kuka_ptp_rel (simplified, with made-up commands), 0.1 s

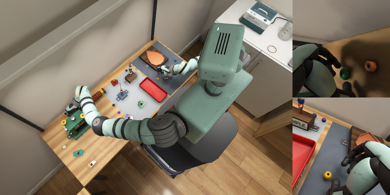R joints 18 48 -59 128 22 -82 122, 343 -124 852, 8 36 -93, 97 -22 0, 17, tips 14 19 90, 14 60 91, 6 37 62. L joints 52 41 -60 51 59 -100 108, 532 442 826, -34 23 -91, -55 -83 0, 19, tips 14 -17 90, 14 -62 92, 6 -37 62. Torso joints 323. Base. Camera -21 432 1970, 26 -31 -91, -71 -70 3

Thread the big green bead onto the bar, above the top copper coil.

L: PTP_REL {A1 -0.05, A2 -0.17, A3 -0.08, A4 -0.34, A5 -0.19, A6 0.37, A7 -0.13}
L: GRIP(19.5)
